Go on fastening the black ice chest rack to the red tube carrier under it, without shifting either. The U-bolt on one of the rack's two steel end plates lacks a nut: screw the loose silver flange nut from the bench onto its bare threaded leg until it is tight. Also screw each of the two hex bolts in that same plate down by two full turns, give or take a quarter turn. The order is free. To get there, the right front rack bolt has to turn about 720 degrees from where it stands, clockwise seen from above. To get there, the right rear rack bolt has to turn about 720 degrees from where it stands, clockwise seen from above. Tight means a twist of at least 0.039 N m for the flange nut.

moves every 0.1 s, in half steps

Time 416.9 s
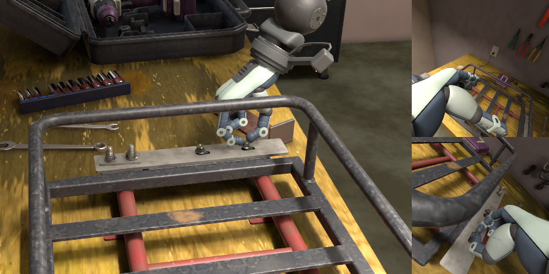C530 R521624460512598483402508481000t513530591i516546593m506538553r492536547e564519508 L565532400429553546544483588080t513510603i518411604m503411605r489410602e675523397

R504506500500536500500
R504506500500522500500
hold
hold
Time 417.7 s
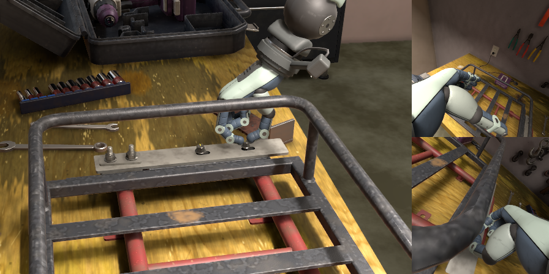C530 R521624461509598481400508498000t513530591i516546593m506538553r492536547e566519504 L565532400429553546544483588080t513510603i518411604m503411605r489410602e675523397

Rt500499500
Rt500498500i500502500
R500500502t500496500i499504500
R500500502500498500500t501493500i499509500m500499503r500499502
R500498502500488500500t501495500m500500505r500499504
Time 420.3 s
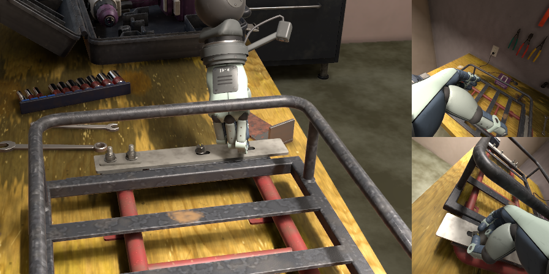C530 R521624460520598507491509401004t514528591i515551592m505536562r492534555e547529520 L565532400429553546544483588080t513510603i518411604m503411605r489410602e675523397

Ri500495500
Rt500501500i500495500
Rt500502500i500495500
Rt500504500i500499500
Rt500501500
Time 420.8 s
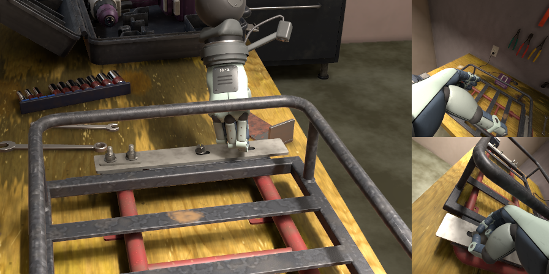C530 R521624460520598507491509401000t514530591i515546592m505536562r492534555e547529520 L565532400429553546544483588080t513510603i518411604m503411605r489410602e675523397

Rt501503498i501495497m500500499
R502500502500508500500r500500499
R502500502500514500500t500503498i501494497m500500498
R502498504500518500500t500505498r500500498
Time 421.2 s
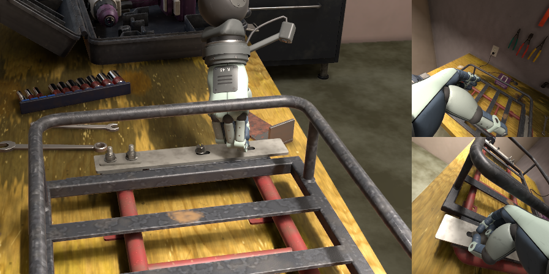C530 R521624460520598505484509402000t514530590i516546592m505536560r492534554e548528521 L565532400429553546544483588080t513510603i518411604m503411605r489410602e675523397

R504498504500518500500i501494497
Rt501506497i501493496m500500499
Rt502507497i502492496r500500499
R502500504500500500500t502507496i502491495m500500499
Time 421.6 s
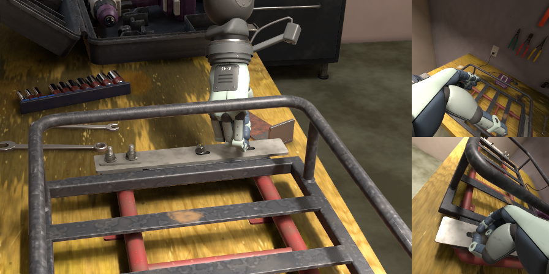C530 R521624460521598504477509403000t514530590i517546592m505536559r492534553e548527521 L565532400429553546544483588080t513510603i518411604m503411605r489410602e675523397

Rt502508496m500500499
hold
Rt501509495i500490493m500500499r500501499
hold
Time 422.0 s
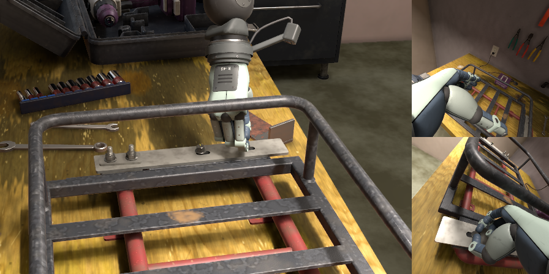C530 R521624460521598504477509403000t514530590i515546592m505536558r492535552e548527521 L565532400429553546544483588080t513510603i518411604m503411605r489410602e675523397

Rt502510495i501489493
Rt503511494i503488493m500500499
hold
Rt503512493i503487492r500500499
hold
Rt503514492i503486490
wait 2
Rt503515491i503484489m500501499r500500499
hold
Rt503516490i503483488m500500499
hold
Rt504518489i504482487m500500499
hold
Rt504519488i504482486r500500499
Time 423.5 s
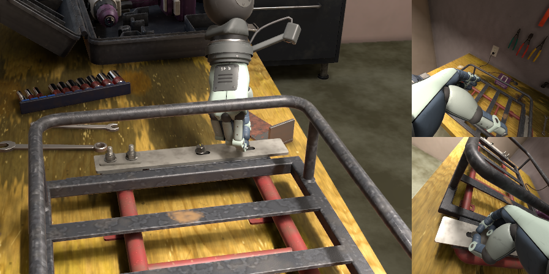C530 R521624460521598504477509403000t514530591i516546592m505537556r492535550e548527521 L565532400429553546544483588080t513510603i518411604m503411605r489410602e675523397

Rt504519487i505481485m500500499
hold
Rt504520486i505480484r500501499
hold
Rt504521485i505479483
hold
Rt505522484i506479481m500500499
hold
Rt505523483i506478480
hold
Rt505524482i506477479m500501499r499500499
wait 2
R504500504500504500500
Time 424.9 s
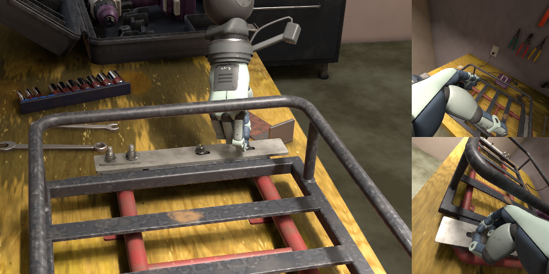C530 R521624460521598504477509403000t514531591i516546593m505538553r491536547e548527521 L565532400429553546544483588080t513510603i518411604m503411605r489410602e675523397

R504502504500508500500
R504502504500510500500
R504504504500510500500
R502504504500510500500
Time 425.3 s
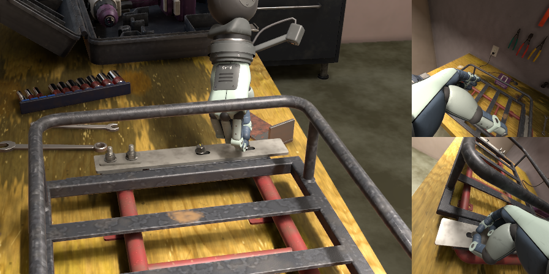C530 R521624460521598502472508404000t514531591i516546593m505538553r491536547e549526521 L565532400429553546544483588080t513510603i518411604m503411605r489410602e675523397

R502504504500512500500
R502504504500514500500
R502504504502514500500
R502504504502514500500
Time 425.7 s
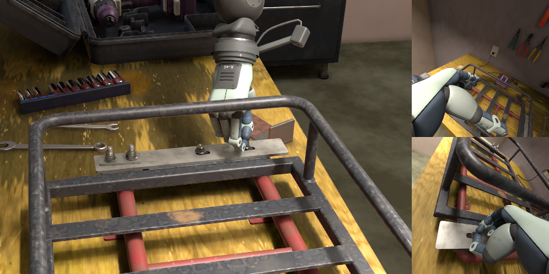C530 R521624460521598500462508408000t513531591i516546593m505538553r491536547e550525521 L565532400429553546544483588080t513510603i518411604m503411605r489410602e675523397

R502504504500516498500
R502504504500516498500
R502504504500514500500
R502504504500516500500
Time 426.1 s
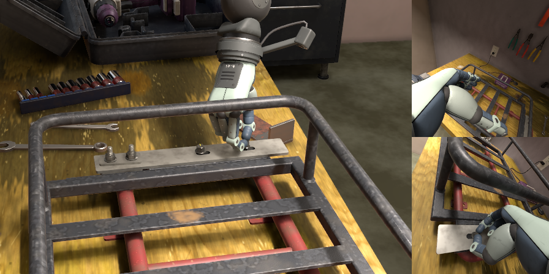C530 R521624460521598498453508412000t512531591i516546593m505538553r491536547e551524521 L565532400429553546544483588080t513510603i518411604m503411605r489410602e675523397

R502504504502518500500t507524481i506476478
hold
R502506504500504500500
hold
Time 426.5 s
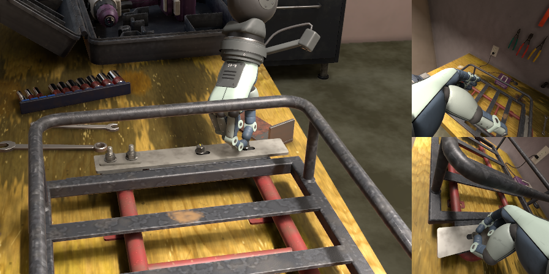C530 R521624460521598497446509416000t512531591i516546593m505538553r491536547e552523521 L565532400429553546544483588080t513510603i518411604m503411605r489410602e675523397

hold
R502504504502488500500
R502504504502474500500
R502504504500468500500
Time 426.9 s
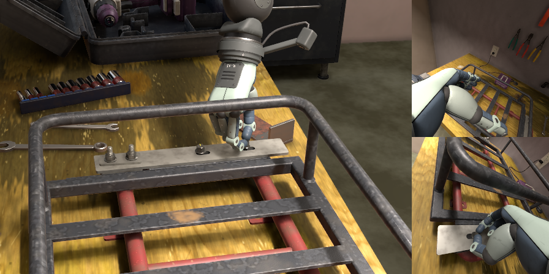C530 R521624460521598499454509411000t512531591i516546593m505538553r491536547e551524521 L565532400429553546544483588080t513510603i518411604m503411605r489410602e675523397

R502502504500470500500
R502502504500472500500
R502502504500476500500
hold
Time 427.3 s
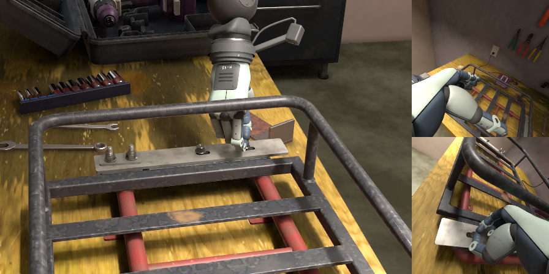C530 R521624460521598502472508404000t514531591i516546593m505538553r491536547e549526521 L565532400429553546544483588080t513510603i518411604m503411605r489410602e675523397

R502502504502496500500
hold
hold
R502504506500512500500
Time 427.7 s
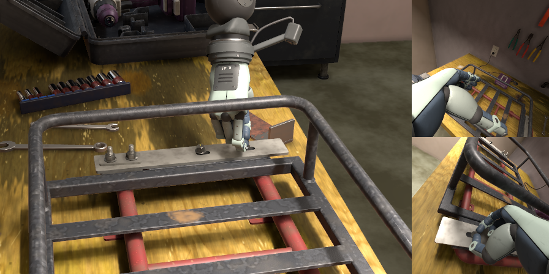C530 R521624460520598504476509403000t514531591i516546593m505538553r491536547e549527521 L565532400429553546544483588080t513510603i518411604m503411605r489410602e675523397

R502506506500522500500
R502506504500516500500
hold
hold
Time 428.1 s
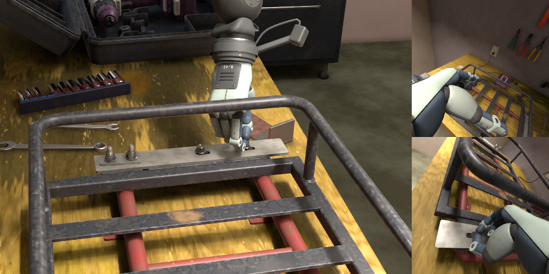C530 R521624460520598501466508406000t513531591i516546593m505538553r491536547e550526521 L565531400429553546544483588080t513510603i518411604m503411605r489410602e675523397

R502506504500510498500
R502506504502518498500
R502506504502514500500t507524481
hold
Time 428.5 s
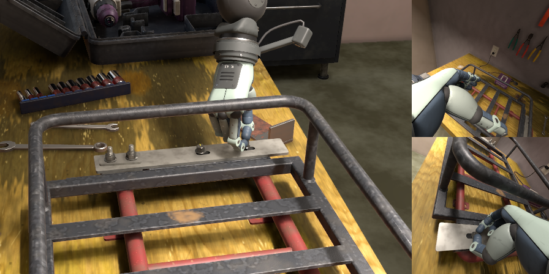C530 R521624460521598500458508410000t513531591i516546593m505538553r491536547e550525521 L565532400429553546544483588080t513510603i518411604m503411605r489410602e675523397

hold
hold
R502508504500510500500
R502506504500518500500
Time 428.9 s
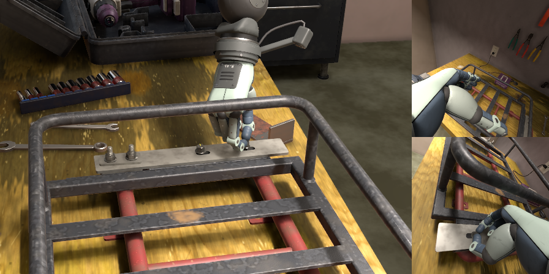C530 R521624460521598499456508411000t514531591i516546593m505538553r491536547e551524521 L565532400429553546544483588080t513510603i518411604m503411605r489410602e675523397

hold
hold
hold
R504506504502510498500
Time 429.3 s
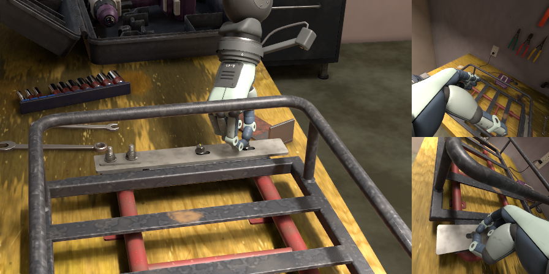C530 R521624460521598497451508413000t514531591i516546593m505538553r491536547e551524521 L565532400429553546544483588080t513510603i518411604m503411605r489410602e675523397

R504506504502518498500e500500498
R504506504500514500500
hold
hold
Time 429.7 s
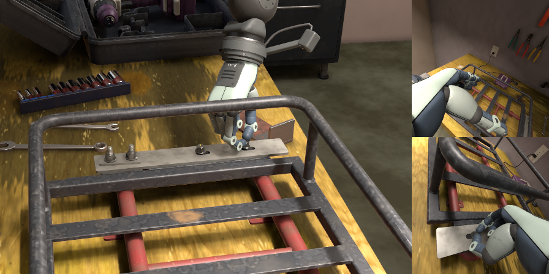C530 R521624460520598496444508417000t514531591i516546593m505538553r491536547e552523522 L565532400429553546544483588080t513510603i518411604m503411605r489410602e675523397

R504506502502510498500
R504506502502522498500
R504506504502528500500
R504506502500530500500
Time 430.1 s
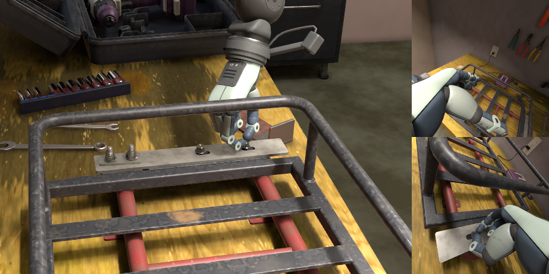C530 R521624460520598494434508425000t514531591i516546593m505538553r491536547e553522520 L565532400429553546544483588080t513510603i518411604m503411605r489410602e675523397

R504506502500534500500
R504506502502538500500
R504506502502540498500
R504506502500540498500
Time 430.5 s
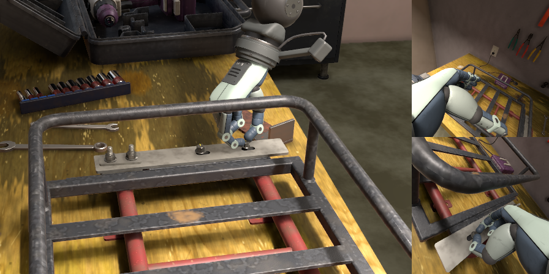C530 R521624460517598489417509445000t514531591i516546593m505538553r491536547e557520517 L565531400429553546544483588080t513510603i518411604m503411605r489410602e675523397

R504506502500538500500
R504506502500538500500
R504506500500540498500
R504506500500540498500
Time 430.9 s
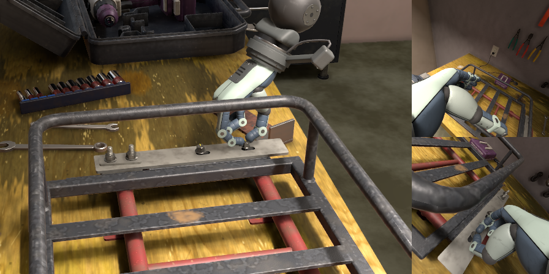C530 R521624460514598484405508471000t514531591i516546593m505538553r491536547e561519511 L565531400429553546544483588080t513510603i518411604m503411605r489410602e675523397

R504506500502540500500
R504506500502538500500
R502506500500524498500
R502506500500510498500
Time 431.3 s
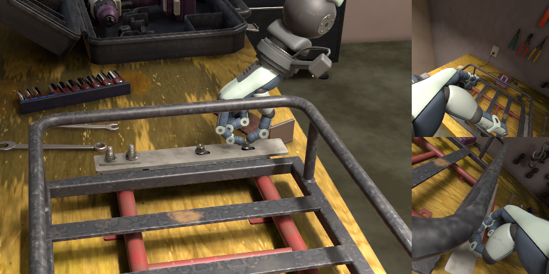C530 R521624461509598482400508494000t513531591i516546593m505538553r491536547e565519505 L565532400429553546544483588080t513510603i518411604m503411605r489410602e675523397

hold
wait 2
R500504500t505514492i503486491
R500502502t500499500i500499500
Ri500501500
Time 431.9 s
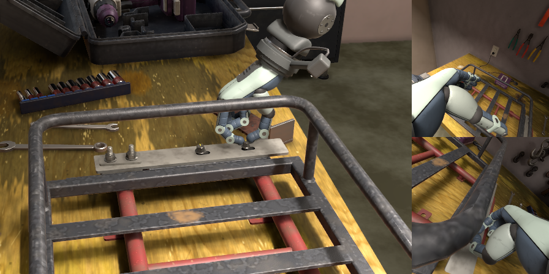C530 R521624461509598482400509496000t513530591i516546593m505538553r491536547e565519505 L565532400429553546544483588080t513510603i518411604m503411605r489410602e675523397

Rt500499500
Rt500499500i500502500
Rt500498500i500502500
Rt500494500i499505500
R500500502498498500500t501492500i499508499m500499504r500499504
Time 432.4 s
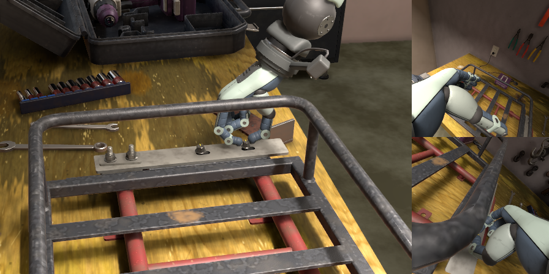C530 R521624461509598482400509497004t513527591i515549593m505538553r491536547e565519505 L565532400429553546544483588080t513510603i518411604m503411605r489410602e675523397

R500498502498488500500t501495500m500498506
R500498502500474500500t501499500m500499506r501499505
R500498502500456500500i500501500m500500505r501499504
R500498502498444500500m500500504r500499504
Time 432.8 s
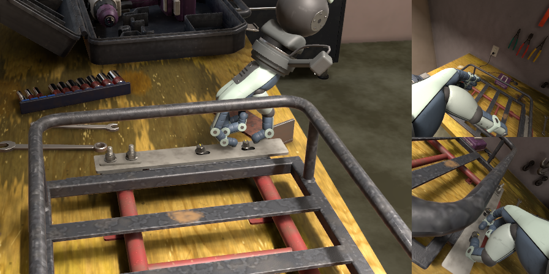C530 R521624460513598484403509477010t514523591i515555592m505536560r492534553e562519509 L565532400429553546544483588080t513510603i518411604m503411605r489410602e675523397

R500498500498438500500t500501500
R500498500500434500500
R500498500500432502500r500500501
R500498498498432502500
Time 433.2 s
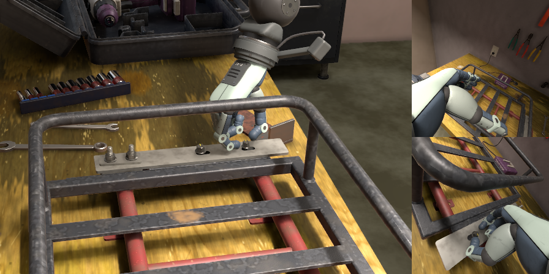C530 R521624460519598492425509434009t514524591i515555592m505536562r491534555e555521519 L565532400429553546544483588080t513510603i518411604m503411605r489410602e675523397

R500498498500432500500
R500498500500432500500
R502498500500438500500
R502500500500448500500
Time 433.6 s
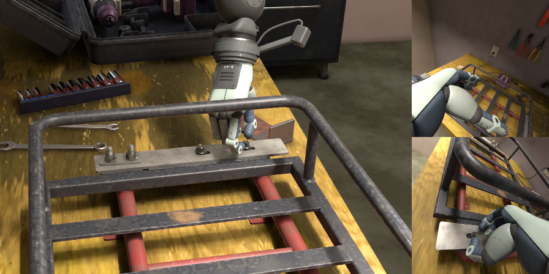C530 R521624460521598502467509406009t514524591i515555592m505536562r491534556e549526522 L565532400429553546544483588080t513510603i518411604m503411605r489410602e675523397

R502498500498460500500
R502498500498474500500
R502500502500488500500
hold
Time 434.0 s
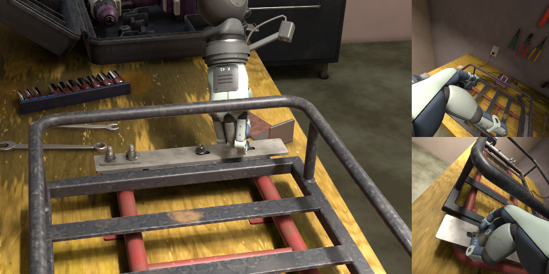C530 R521624460520598506488509401009t514524591i515555592m505536562r491534556e547529521 L565532400429553546544483588080t513510603i518411604m503411605r489410602e675523397

R502498500500500500500
hold
Rt500501500i500498500
R502500504500504500500t500504500i500495500
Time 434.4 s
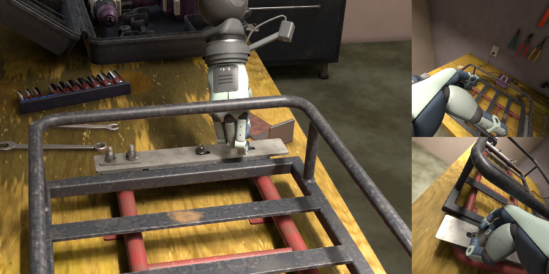C530 R521624459520598506488509401009t514524591i515555592m505536562r491534556e547529521 L565532400429553546544483588080t513510603i518411604m503411605r489410602e675523397

R502500504500506500500i500495500
Ri500495500
Rt500502500i501495500
Rt500502500i501495500
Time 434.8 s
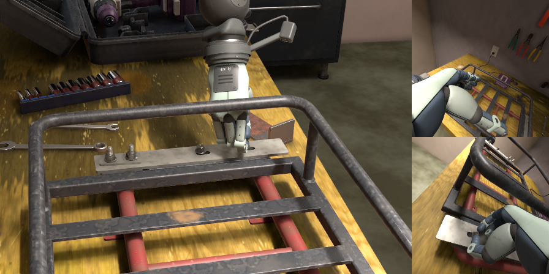C530 R522624460521598506485509402002t514528591i515549592m505536562r491534556e547528521 L565532400429553546544483588080t513510603i518411604m503411605r489410602e675523397

Rt500502500i501495500
Rt500503500i500495499
R502500504t500504500i500500499
Rt501504498i501495497
R502500504500502500500t502514491i503485490m500500498r500500498
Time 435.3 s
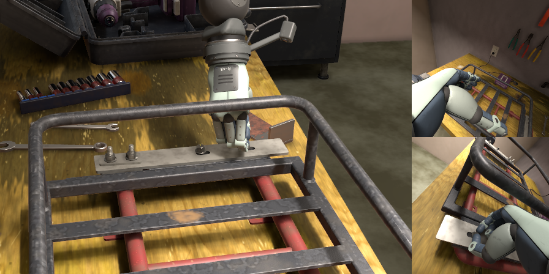C530 R522624460521598506485509402000t514530591i516547592m505536562r491534556e547528521 L565532400429553546544483588080t513510603i518411604m503411605r489410602e675523397

R502500502500508500500t503521484i505478482m500500497
R502500504500514500500t504524481i506476478r500500497
R502500504500518500500t504525481i506476478m500500497
R502500504500518500500r500500498
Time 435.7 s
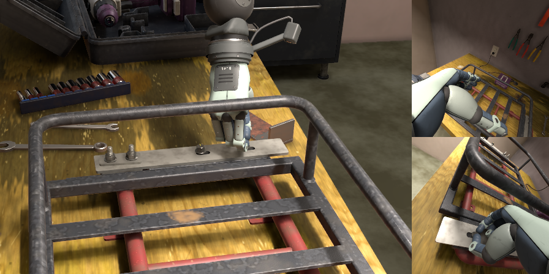C530 R521624460521598504478509403000t514530591i516546592m505536559r491534553e548527522 L565532400429553546544483588080t513510603i518411604m503411605r489410602e675523397

Rm500500497r500500498
Rr500500498
hold
Rm500500497r500501498
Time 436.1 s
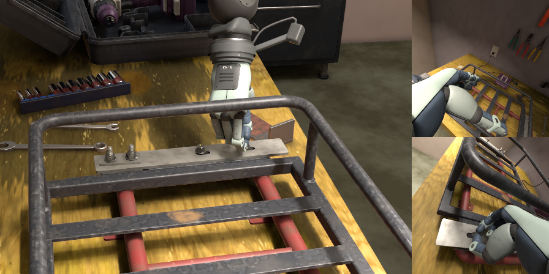C530 R522624460521598503472509404000t514531591i516546593m505536556r491534550e549526522 L565532400429553546544483588080t513510603i518411604m503411605r489410602e675523397

hold
hold
Rm500501499r500501498
hold
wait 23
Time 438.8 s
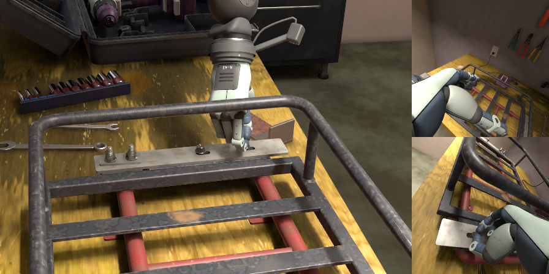C530 R522624460521598503472509404000t514531591i516546593m505537553r491536547e549526522 L565532400429553546544483588080t513510603i518411604m503411605r489410602e675523397

R502502504500502500500
R502504504500504500500
R502504504500504500500
R502506504500506500500
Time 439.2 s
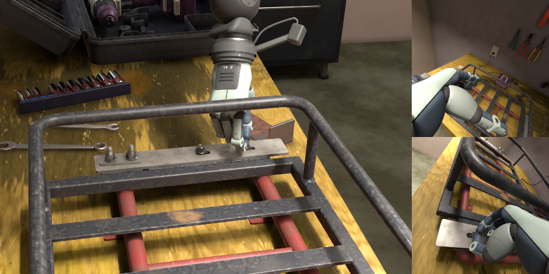C530 R522624460521598502469508405000t513531591i516546593m505537553r491536547e549526522 L565532400429553546544483588080t513510603i518411604m503411605r489410602e675523397

R500506504500510500500
R500506504500512500500
R500506504502514500500
R500506504502516500500
